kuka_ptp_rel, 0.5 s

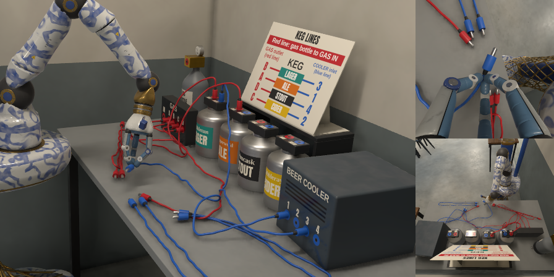R joints 35 27 13 117 -35 53 -129, 358 -230 843, -29 -28 -92, -68 73 -1, 2, tips 0 -13 147, 6 3 148, -6 4 145. Torso joints 466. Base. Camera -202 -1684 1478, 46 82 -33, 88 -47 6

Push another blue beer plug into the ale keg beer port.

PTP_REL {A1 -0.33, A2 -0.70, A3 0.72, A4 -3.80, A5 2.06, A6 4.09, A7 -0.96}
GRIP(0.0)
